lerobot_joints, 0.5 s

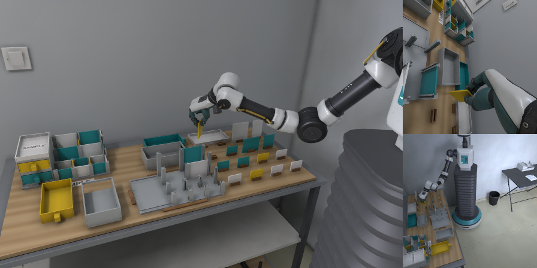R joints 26 18 85 -8 -74 2, 554 -437 197, -5 -37 -93, 98 -21 3, 0, tips 15 39 124, 24 54 125, 6 54 125, -10 43 56, -22 41 51. Torso joints 438. Base. Camera 535 656 692, 1 -90 -44, -100 -3 3
{"j1.pos": 25.7, "j2.pos": 17.6, "j3.pos": 84.7, "j4.pos": -8.0, "j5.pos": -74.1, "j6.pos": 2.2, "grip.pos": 0, "thumb_x.pos": 14.9, "thumb_y.pos": 39.5, "thumb_z.pos": 124.0, "index_x.pos": 23.9, "index_y.pos": 53.8, "index_z.pos": 125.4, "middle_x.pos": 6.4, "middle_y.pos": 53.8, "middle_z.pos": 125.2, "ring_x.pos": -9.8, "ring_y.pos": 42.8, "ring_z.pos": 55.8, "little_x.pos": -21.5, "little_y.pos": 41.3, "little_z.pos": 51.1, "t1.pos": 437.8, "forward.pos": 0.0, "left.pos": 0.0, "turn_left.pos": 0.0}

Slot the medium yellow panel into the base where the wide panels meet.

{"j1.pos": 27.2, "j2.pos": 12.9, "j3.pos": 88.8, "j4.pos": 2.1, "j5.pos": -72.5, "j6.pos": -18.3, "grip.pos": 0, "thumb_x.pos": 16.9, "thumb_y.pos": 52.4, "thumb_z.pos": 119.5, "index_x.pos": 22.5, "index_y.pos": 47.3, "index_z.pos": 123.2, "middle_x.pos": 5.7, "middle_y.pos": 47.8, "middle_z.pos": 122.3, "ring_x.pos": -9.9, "ring_y.pos": 43.1, "ring_z.pos": 55.6, "little_x.pos": -20.8, "little_y.pos": 40.5, "little_z.pos": 51.8, "t1.pos": 437.8, "forward.pos": 0.2, "left.pos": 0.1, "turn_left.pos": 0.0}
